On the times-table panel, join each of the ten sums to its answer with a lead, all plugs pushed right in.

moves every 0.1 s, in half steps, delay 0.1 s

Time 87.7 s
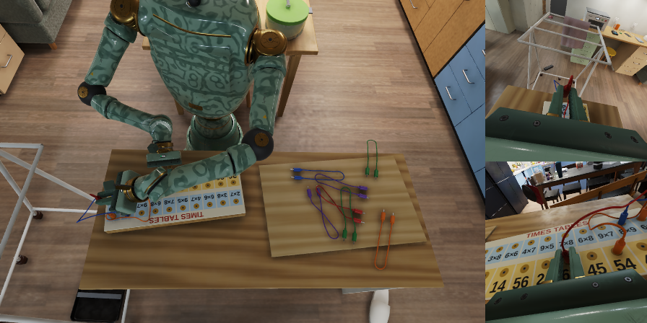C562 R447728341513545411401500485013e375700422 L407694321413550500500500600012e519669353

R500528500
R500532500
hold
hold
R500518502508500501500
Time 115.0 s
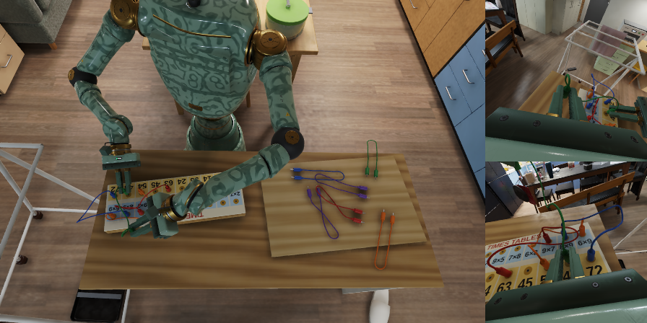C562 R412725336512547412401500486013e361702442 L434694298418550473468500595013e540665353

R500512500
R500512502500500500500
R500514500
R500514500
R500516500
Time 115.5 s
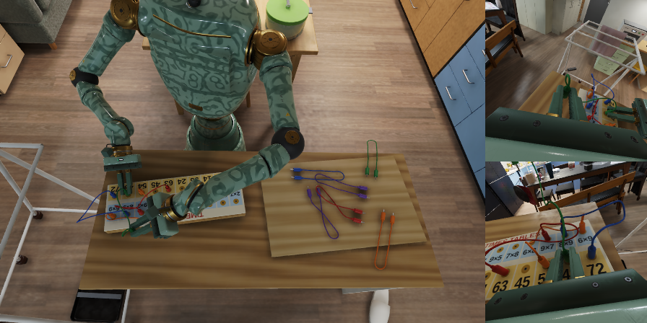C562 R412727336513546412401500486013e362703442 L434694298418550473468500595013e540665353

R500520500
R500518500
R498522500
R498526500
R498530500
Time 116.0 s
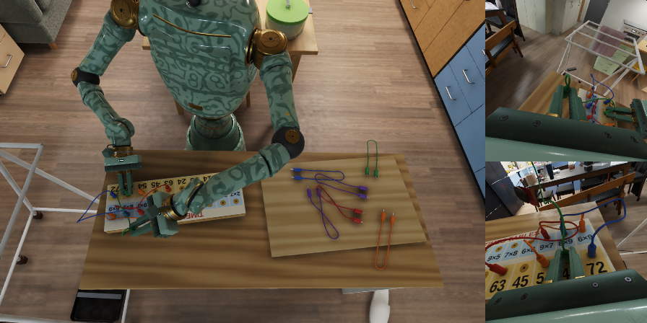C562 R412728336513544411401500486013e362704443 L434694299418550473468500595013e540665353

R500532500
hold
hold
R498516502
R498504502508500501512
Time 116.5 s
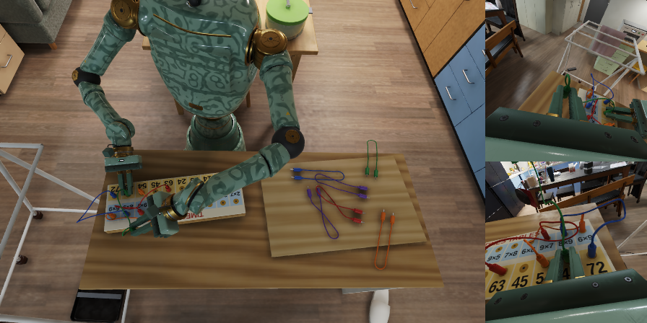C562 R412728336513543411401500486013e362704443 L434694299418550473468500595013e540665353

R500500502
hold
hold
R500496502 L500502502
R497488515 L497516496
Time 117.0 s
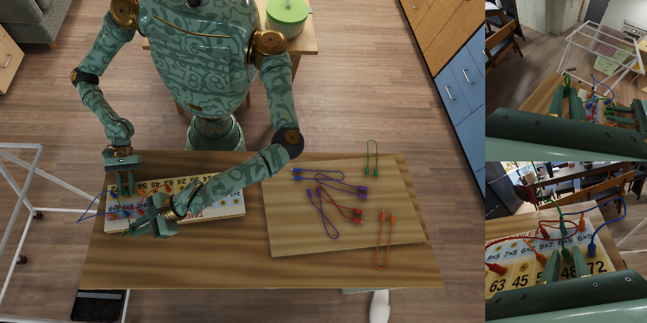C562 R412728336513546412401501486025e361703442 L434694298418550473468500595013e540665353

R495474529 L495534493
R494454546506500501500e477482518 L492554489
R494434556515500503500 L492572489500502498500
R493414560521500504500 L496584511500508498500
R493404560525500504500 L503586540500516498500
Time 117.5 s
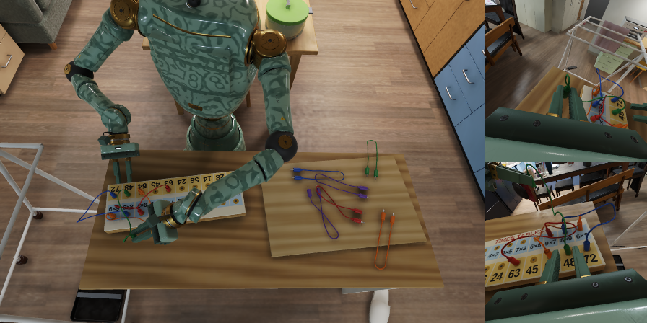C562 R411716347512553416401500486025e354695446 L432708296418551474470500595013e535674354

R496408558527500503500 L513564573500524500500
R497422549525500504500 L521536596500528500500
R496440535519498505500 L521524592500526500500
R498458523513498504500 L512518577500522500500
R498480513506500501500 L504516556502518500500
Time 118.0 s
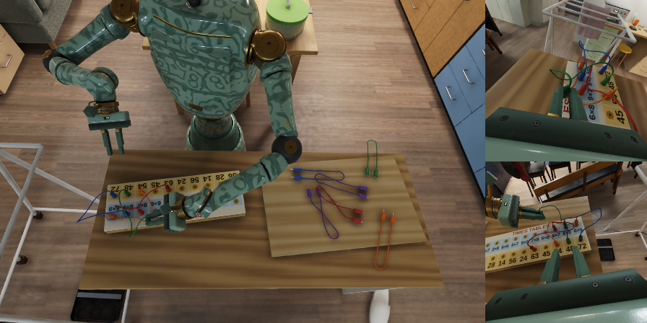C562 R410695360510569428401499485025e348680440 L436722317414551492491500600013e545682359

R501494504 L499514539502514500500
L497506519500508500500
L499500506
hold
hold
